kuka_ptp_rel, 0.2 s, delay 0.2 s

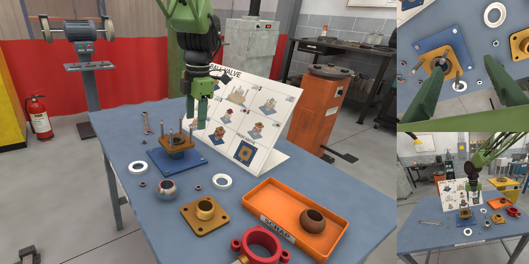R joints -6 42 86 0 53 43, 940 92 168, 0 0 -100, -60 -80 1, 67. Torso joints 588. Base. Camera 394 -186 466, 79 39 -48, 46 -89 5

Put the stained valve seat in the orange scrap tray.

PTP_REL {A1 -1.47, A2 0.73, A3 -1.24, A4 -0.30, A5 0.61, A6 -0.22}
